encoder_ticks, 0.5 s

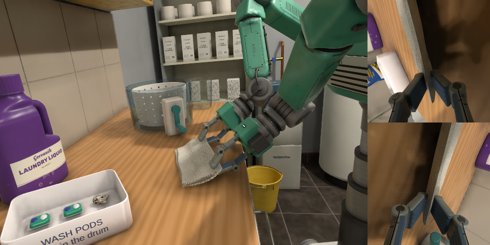R joints 126 -10 39 113 -137 -56 54, 537 -8 933, 81 8 -58, 57 5 82, 6. L joints 116 22 44 129 -147 -75 41, 522 170 934, 81 7 -58, -57 -5 -82, 6. Torso joints 305. Base. Camera 580 697 1215, 1 -95 -30, -100 1 -10
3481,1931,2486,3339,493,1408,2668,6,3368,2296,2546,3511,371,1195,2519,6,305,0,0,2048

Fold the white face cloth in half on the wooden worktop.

3481,1933,2484,3339,492,1409,2667,23,3365,2297,2545,3511,370,1192,2522,20,305,0,0,2048
